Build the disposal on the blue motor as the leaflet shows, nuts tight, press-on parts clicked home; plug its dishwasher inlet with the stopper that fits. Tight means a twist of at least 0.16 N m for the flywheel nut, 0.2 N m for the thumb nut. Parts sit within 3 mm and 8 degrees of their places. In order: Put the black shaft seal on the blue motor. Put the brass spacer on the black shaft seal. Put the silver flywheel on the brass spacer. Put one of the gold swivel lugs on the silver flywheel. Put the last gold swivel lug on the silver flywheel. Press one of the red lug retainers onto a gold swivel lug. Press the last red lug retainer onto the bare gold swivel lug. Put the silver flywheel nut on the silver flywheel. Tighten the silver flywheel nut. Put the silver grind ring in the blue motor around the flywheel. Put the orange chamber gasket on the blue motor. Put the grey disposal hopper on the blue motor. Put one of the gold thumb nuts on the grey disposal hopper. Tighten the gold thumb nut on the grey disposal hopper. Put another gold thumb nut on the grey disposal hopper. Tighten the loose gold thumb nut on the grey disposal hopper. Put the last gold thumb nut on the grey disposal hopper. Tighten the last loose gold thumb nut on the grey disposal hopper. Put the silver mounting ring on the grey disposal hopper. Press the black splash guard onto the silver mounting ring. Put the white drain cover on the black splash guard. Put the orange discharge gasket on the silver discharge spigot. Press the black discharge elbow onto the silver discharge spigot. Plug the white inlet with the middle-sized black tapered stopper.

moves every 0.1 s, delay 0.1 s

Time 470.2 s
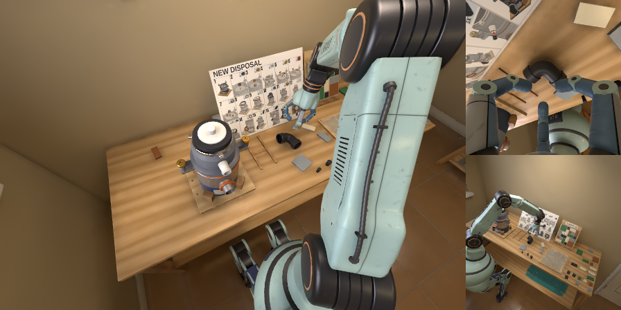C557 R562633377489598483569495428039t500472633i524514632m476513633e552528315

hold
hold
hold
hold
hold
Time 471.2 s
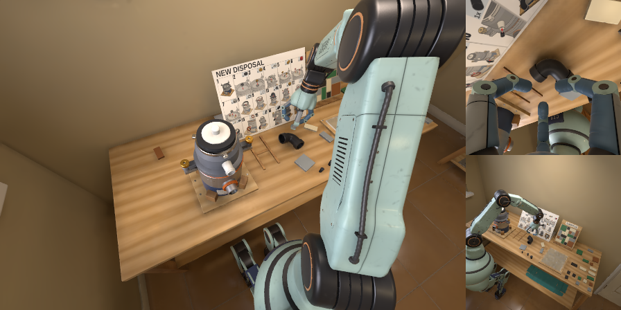C557 R560633377489598483569495428039t500472633i524514632m476513633e551528315

hold
hold
Rt500494506i505503506m494504506
Rt500481512i520511514m480512514
Rt500460515i532518515m468519515
Rt500458509i537521509m463521509
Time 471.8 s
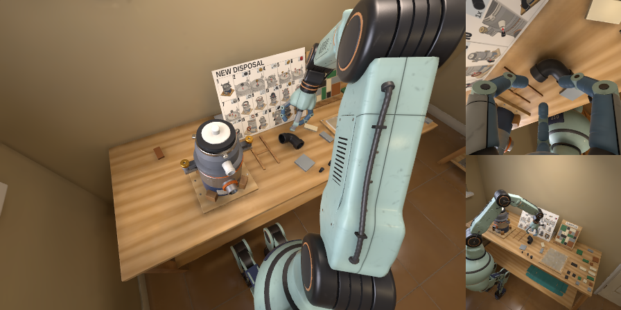C557 R559633377489598483569495428064t500461642i535520642m465520643e551528315

Rt500466502m474515502
Rt500481498i517510498m482510498
Ri508505498
Rt500497499
R501501500500499500500t500505500i496498500m504498500
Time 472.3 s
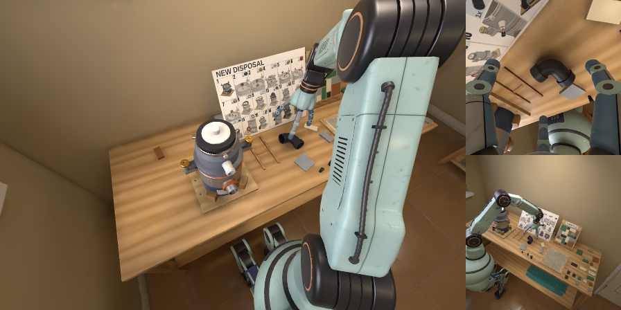C557 R559633377489598483569495428142t500418647i570540647m430540647e551528315

R502505499500498500500t500513500i490494500m510494500
R503510498500498500500t500513500i490494500
R504512498500498500500t500510499i491495499m508495499
R504512498500498501500t500506499i491495499m509495499
R504512498500497501500t500504500i490495500m509495500
